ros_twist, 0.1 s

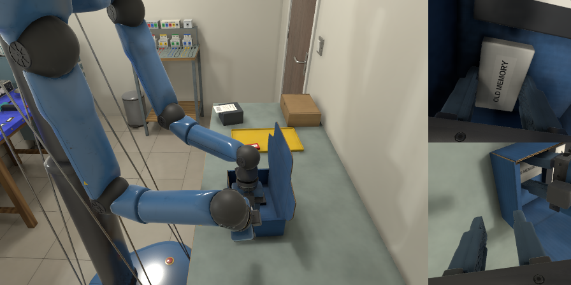R 470 -206 135, 22 50 -84, -13 87 48, 34. L 471 -71 21, 2 -17 -99, 99 12 0, 49. Base. Camera 440 -715 745, -9 83 -55, 100 8 -3

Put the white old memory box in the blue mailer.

right_twist: {linear: {x: 0.000, y: 0.000, z: 0.000}, angular: {x: 0.00, y: 0.00, z: 0.00}}
right_gripper: {position: 0.034}
left_twist: {linear: {x: 0.002, y: -0.001, z: -0.005}, angular: {x: 0.00, y: 0.00, z: 0.00}}
left_gripper: {position: 0.060}
cmd_vel: {linear: {x: 0.000, y: 0.000}, angular: {z: 0.00}}
